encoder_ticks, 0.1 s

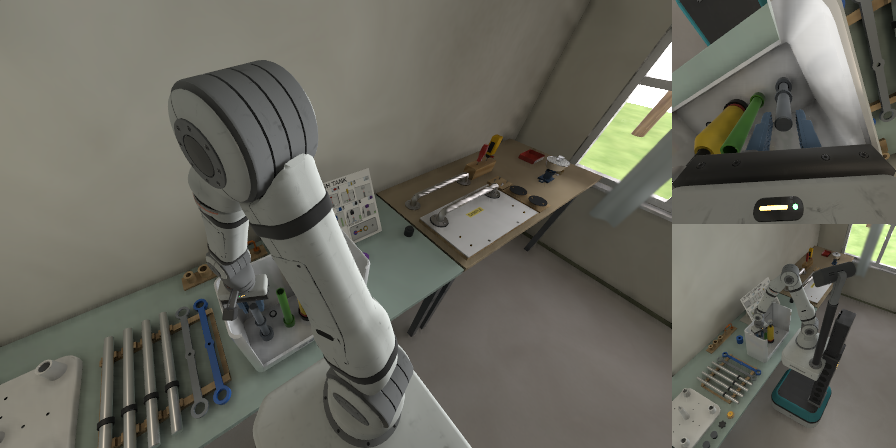R joints -22 19 137 0 24 46, 384 132 206, 0 0 -100, 41 91 0, 31. Torso joints 534. Base. Head -32 45. Camera -7 107 848, 60 -37 -71, -53 -85 0
1795,2259,3611,2046,2319,2575,31,534,0,0,2048,1686,2559

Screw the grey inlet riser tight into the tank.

1796,2258,3611,2049,2320,2258,31,534,0,0,2048,1688,2559
